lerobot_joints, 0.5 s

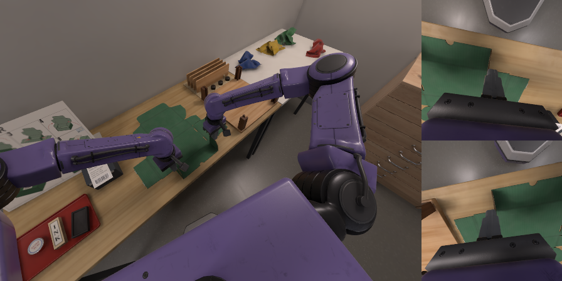R joints 109 48 47 107 -66 -70 57, 471 -232 83, 0 0 -100, -27 96 0, 0. L joints 100 14 62 103 -66 -74 122, 406 -1 83, 1 0 -100, -27 96 0, 0. Torso joints 772. Base. Camera 109 -31 694, 48 -24 -84, -45 -89 0
{"right_j1.pos": 109.0, "right_j2.pos": 47.8, "right_j3.pos": 47.4, "right_j4.pos": 107.2, "right_j5.pos": -65.8, "right_j6.pos": -70.3, "right_j7.pos": 57.3, "right_grip.pos": 0, "left_j1.pos": 99.7, "left_j2.pos": 14.5, "left_j3.pos": 61.6, "left_j4.pos": 103.5, "left_j5.pos": -65.8, "left_j6.pos": -74.2, "left_j7.pos": 122.4, "left_grip.pos": 0, "t1.pos": 772.1, "forward.pos": 0.0, "left.pos": 0.0, "turn_left.pos": 0.0}

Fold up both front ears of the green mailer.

{"right_j1.pos": 100.2, "right_j2.pos": 47.0, "right_j3.pos": 51.7, "right_j4.pos": 104.9, "right_j5.pos": -66.6, "right_j6.pos": -62.6, "right_j7.pos": 52.6, "right_grip.pos": 0, "left_j1.pos": 92.5, "left_j2.pos": 12.9, "left_j3.pos": 62.2, "left_j4.pos": 99.2, "left_j5.pos": -76.9, "left_j6.pos": -64.1, "left_j7.pos": 120.4, "left_grip.pos": 0, "t1.pos": 774.5, "forward.pos": 0.0, "left.pos": 0.0, "turn_left.pos": 0.0}
